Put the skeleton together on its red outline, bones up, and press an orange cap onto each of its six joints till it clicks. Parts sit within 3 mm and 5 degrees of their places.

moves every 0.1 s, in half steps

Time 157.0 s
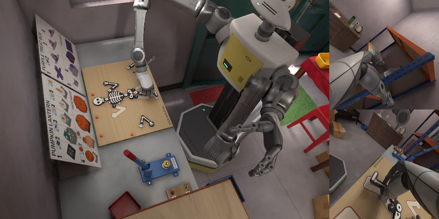C558 R506764438502600496544495410003t518537622i518566624m507548567r488547560e500658526 L568634306408503461461493592104t509510633i525388635m507387635r489387631e582713337

R503502506500484500500t500507498
R502500502t500507498
R502500500502498498500t500507497
Rt500507497
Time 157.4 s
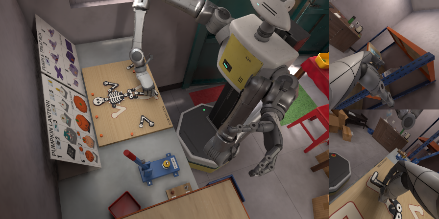C558 R506764439503600496551495414003t518537622i518566624m507548567r488547560e500659525 L568634307408503461461493592104t509510633i525388635m507387635r489387631e582713337

Rt500507497
Rt500507498
Rt500507498
Rt500507498
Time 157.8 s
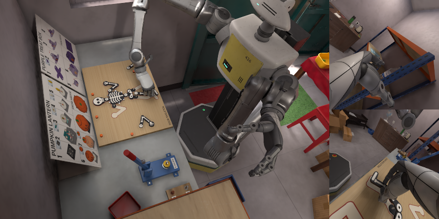C558 R506764439503600496551495414003t518537622i518566624m507548567r488547560e499658525 L568634306408503461461493592104t509510633i525388635m507387635r489387631e582713337

R502498500t500507498
Rt500507497
Rt500507497
Rt500507497
Rt500507498
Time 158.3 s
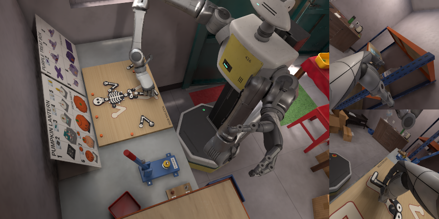C558 R506764439503600496551495414004t518537621i518566624m507548567r488547560e499658525 L568634306408503461461493592104t509510633i525388635m507387635r489387631e582713337

R502498498t500507498
Rt500507498
Rt500507498
Rt500507497
Rt500507497
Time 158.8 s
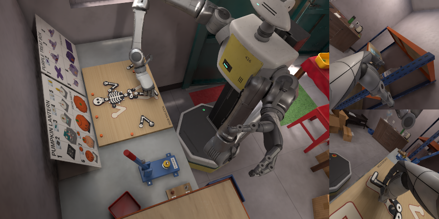C558 R506764439503600496551495414004t517537622i518565624m507548567r488547560e499658524 L568634306408503461461493592104t509510633i525388635m507387635r489387631e582713337

R502502500500500502500t500507497
R502506498t500507498
R504512498500502502500t500507498
R502514498t499507498
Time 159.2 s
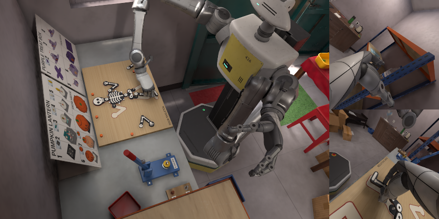C558 R506765438502600496551496414004t518537622i518565624m507548567r488547560e499660524 L568634306408503461461493592104t509510633i525388635m507387635r489387631e582713337

R502514500t500507498
R502514500t500507497
R502514500t500507497
R502512500t500507497
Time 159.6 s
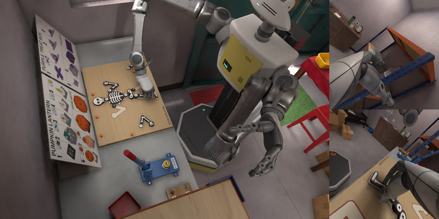C558 R506769438502600496550496413004t518537621i518565624m507548567r488547560e498662524 L568634306408503461461493592104t509510633i525388635m507387635r489387631e582713337

R504510500t499507498
R504508498t499507498
Rt499507498
R502502500t500507498
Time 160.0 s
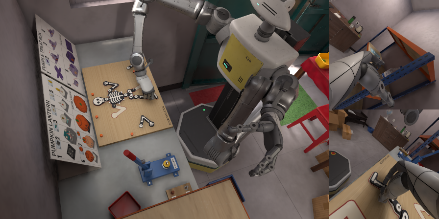C558 R506771438502600496550496413003t518537621i519565623m507548567r488547560e498664523 L568634307408503461461493592104t509510633i525388635m507387635r489387631e582713337

Rt500508498
Rt500508498
Rt500507498
Rt500507498
Rt500507498
Rt500507498
Rt500507498
R502502500500502500500t500507498
R504502502500504500500t500507498
R504502502500504500500t500507498
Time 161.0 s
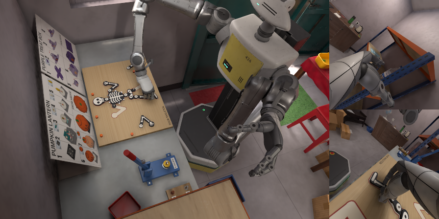C558 R506771438501600496549496413003t518537621i519565623m507548567r488547560e498664524 L568634306408503461461493592104t509510633i525388635m507387635r489387631e582713337

Rt500508498
Rt500507498
Rt500507498
Rt500507498
Rt500508498
Rt500507498
Rt500507498
Rt499507498
R504502502500502500500t500508498
R506502503500504500500t500507498
R506502503500504500500t499507498
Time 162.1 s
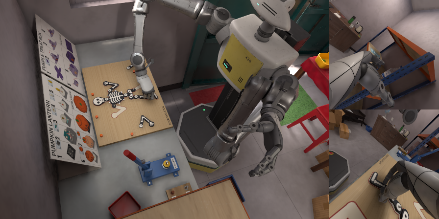C558 R506771438501600496547496412003t518538622i519565623m507548567r488547560e498664525 L568634306408503461461493592104t509510633i525388635m507387635r489387631e582713337

Rt499507498
Rt499507498
Rt499507498
Rt499507498
Rt499507498
Rt499507498
Rt499507498
Rt499507498
Rt499507498
R504500502t499507498
Rt500504499i501497499
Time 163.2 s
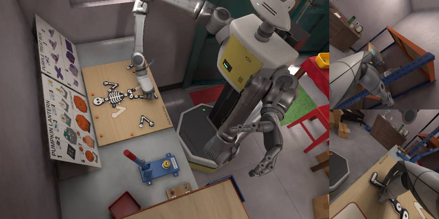C558 R506771438501600496546496411003t518538622i519565623m507548567r488547560e498664525 L568634306408503461461493592104t509510633i525388635m507387635r489387631e582713337

Rt500500499i500499500
Rt500499500i500501500
Rt500499500
Rt500499500i500502500
Rt500498500
Rt499494500i499505500m500500501
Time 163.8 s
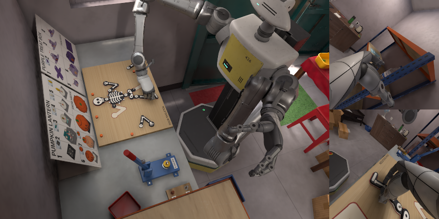C558 R506771438501600496546496411005t517536621i518567624m507548567r488547560e498664525 L568634306408503461461493592104t509510633i525388635m507387635r489387631e582713337

Rt499493501i499507500m500499506r500498505
Ri499505500m500498508r501497507
R502496500m500498508r501497507
Rm500500506r500499506
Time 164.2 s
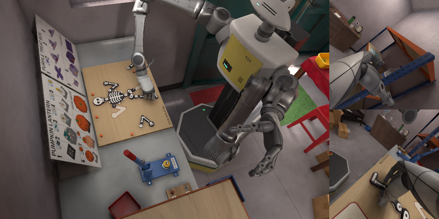C558 R506771439501600496546496411014t516529622i517573624m507546575r489544567e499664525 L568634306408503461461493592104t509510633i525388635m507387635r489387631e582713337

Rm500501504r500500504
Rm500501503
hold
hold
R502492500
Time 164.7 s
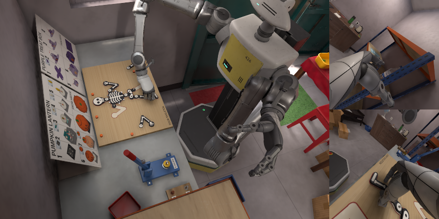C558 R506771439501600496546496411015t516529622i517573624m507547580r489544571e499664525 L568634306408503461461493592104t509510633i525388635m507387635r489387631e582713337

R502484500
R502476500
R502470502
R499466512500502500500
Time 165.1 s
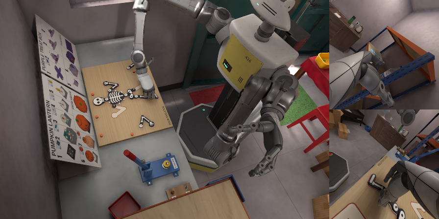C558 R506767439501600496546496411015t516529622i517573624m507547580r489544571e499660526 L568634306408503461461493592104t509510633i525388635m507387635r489387631e582713337

R495464526
R486468553500504500500e523486551
R478472576500508498500e534500580
R469480599500510498500e546514599
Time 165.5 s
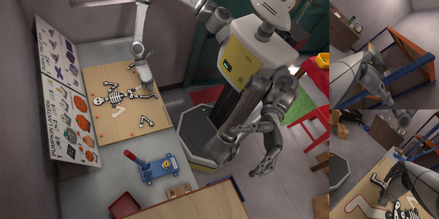C558 R503760449501600495543495410015t516529622i517573624m507547580r489544571e505657538 L568634306408503461461493592104t509510633i525388635m507387635r489387631e582713337

R466486613500510500500e556520602
R465492619502510500500
R466498617502510500500
R464506615502510500500
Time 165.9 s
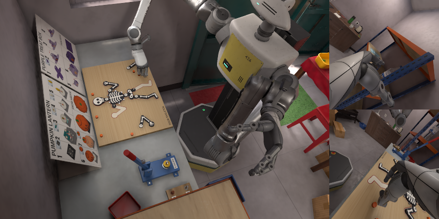C558 R495758474501600495536495407015t516529622i517573624m507547580r489544571e518659558 L568634307408503461461493592104t509510633i525388635m507387635r489387631e582713337

R466512613502510498500
R469518603500510498500
R472520590500508500500
R481518566502506500500
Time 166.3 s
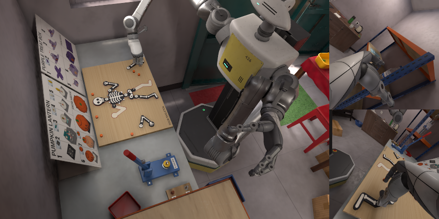C558 R488762496502600495529494404015t516529622i517573624m507547580r489544571e526660567 L568634307408503461461493592104t509510633i525388635m507387635r489387631e582713337

R487516543502504502500
R494510523
R499504510502502500500
hold
